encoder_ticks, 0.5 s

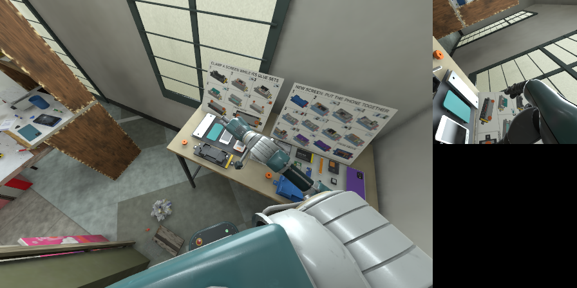R joints -15 43 -6 127 6 -33 3, 491 -224 168, 64 -19 -74, 70 54 46, 96, tips 15 -12 123, 23 106 124, 6 106 125, -10 40 67, -22 38 63. Torso joints 837. Base. Head -18 57. Camera 117 -27 691, 51 -17 -84, -32 -95 0
1872,2532,1979,3496,2119,1670,2085,96,15,-12,123,23,106,124,6,106,125,-10,40,67,-22,38,63,837,0,0,2048,1839,2700

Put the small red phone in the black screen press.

1950,2721,1900,3428,2370,1672,2088,74,15,3,124,24,91,125,6,92,125,-10,40,66,-21,39,60,837,0,0,2048,1839,2699
